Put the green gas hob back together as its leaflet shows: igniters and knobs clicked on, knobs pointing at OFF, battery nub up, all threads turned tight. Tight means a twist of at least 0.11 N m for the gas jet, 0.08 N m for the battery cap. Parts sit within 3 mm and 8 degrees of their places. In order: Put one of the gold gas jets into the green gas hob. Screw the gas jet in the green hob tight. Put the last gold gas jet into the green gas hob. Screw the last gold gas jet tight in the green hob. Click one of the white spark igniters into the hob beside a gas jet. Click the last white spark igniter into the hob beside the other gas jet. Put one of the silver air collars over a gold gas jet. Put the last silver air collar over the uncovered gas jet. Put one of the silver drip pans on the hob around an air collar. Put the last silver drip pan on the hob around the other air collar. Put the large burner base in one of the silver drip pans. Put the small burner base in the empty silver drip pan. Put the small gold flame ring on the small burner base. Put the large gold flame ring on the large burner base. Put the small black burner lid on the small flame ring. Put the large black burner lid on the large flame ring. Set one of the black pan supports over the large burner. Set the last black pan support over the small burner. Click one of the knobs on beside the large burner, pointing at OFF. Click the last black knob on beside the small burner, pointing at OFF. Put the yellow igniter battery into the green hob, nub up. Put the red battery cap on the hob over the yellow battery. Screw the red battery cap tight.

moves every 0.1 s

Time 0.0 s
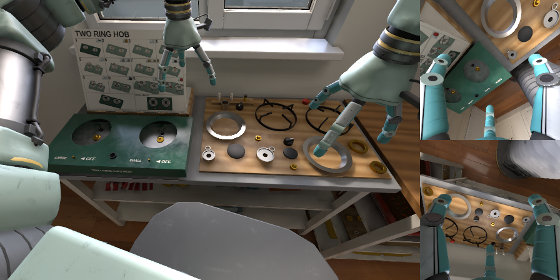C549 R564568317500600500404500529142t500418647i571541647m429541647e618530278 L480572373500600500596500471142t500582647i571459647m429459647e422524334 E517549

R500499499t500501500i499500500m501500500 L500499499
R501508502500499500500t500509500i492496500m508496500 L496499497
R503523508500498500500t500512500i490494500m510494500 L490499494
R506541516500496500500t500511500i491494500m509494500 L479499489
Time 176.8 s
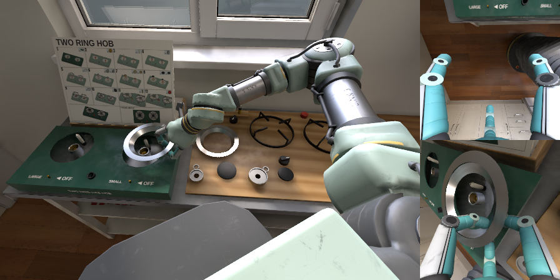C549 R460620347441580513578560484000t500491631i505502631m495502631e561550350 L372571281500600500590500543142t500582647i571459647m429459647e360529214 E475549

R476498497
hold
hold
R502499500
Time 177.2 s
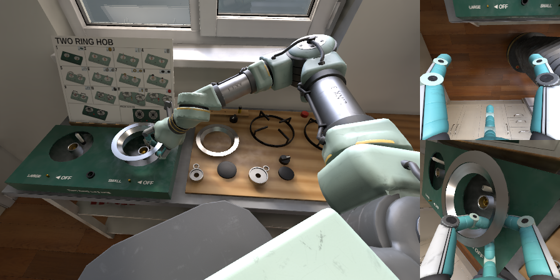C549 R453619346441580513578561484000t500491631i505502631m495502631e554549351 L372570281500600500590500543142t500582647i571459647m429459647e360528214 E475549

hold
hold
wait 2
R502498500
hold
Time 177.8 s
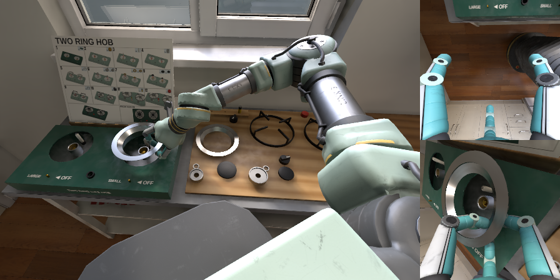C549 R453619347441579513578561484000t500491631i505502631m495502631e554549350 L372570281500600500590500543142t500582647i571459647m429459647e360528214 E475549

hold
hold
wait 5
R501504499
R501509499501500501500
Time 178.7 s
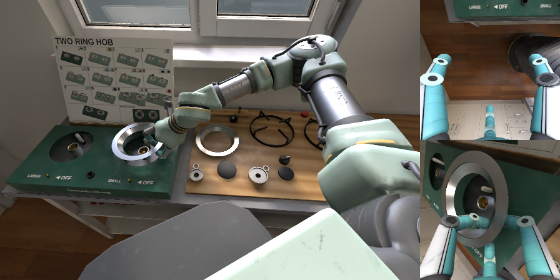C549 R453619347441579513578561484000t500491631i505502631m495502631e554549350 L372570281500600500590500543142t500582647i571459647m429459647e360528214 E475549

R501512499
R501509499
R501506499499500500500
R501502500498500498500
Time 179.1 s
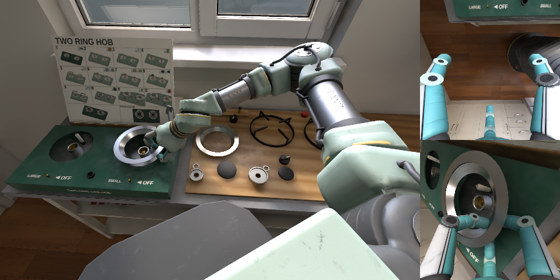C549 R453623347440579513578561484000t500491631i505502631m495502631e554553351 L372570281500600500590500543142t500582647i571459647m429459647e360528214 E475549

R501502500498500494500
R501501500498500491500
R501502499498500488500
R501501499497500488500
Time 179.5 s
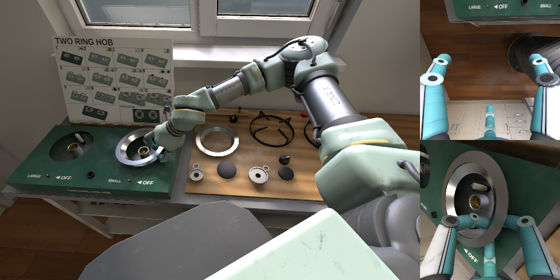C549 R454624347448585511583553483000t500491631i505502631m495502631e549549351 L372570281500600500590500543142t500582647i571459647m429459647e360528214 E475549

R501500498498500492500e480485499
R501499499499500496500
hold
hold
